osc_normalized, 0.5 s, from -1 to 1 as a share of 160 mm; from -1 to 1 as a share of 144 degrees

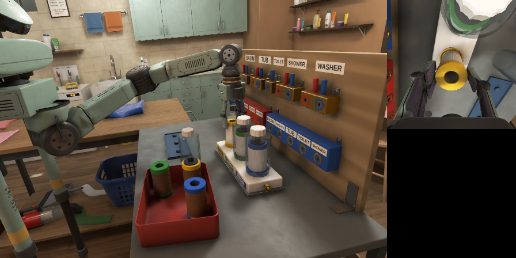R 831 59 138, 0 0 -100, -95 -30 0, 57. Base. Camera 597 -746 435, 9 93 -35, 99 -13 -9

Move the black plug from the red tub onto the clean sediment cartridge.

[-0.001, 0.000, 0.043, 0.000, 0.000, 0.000, -0.13, 0.000, 0.000, 0.000]
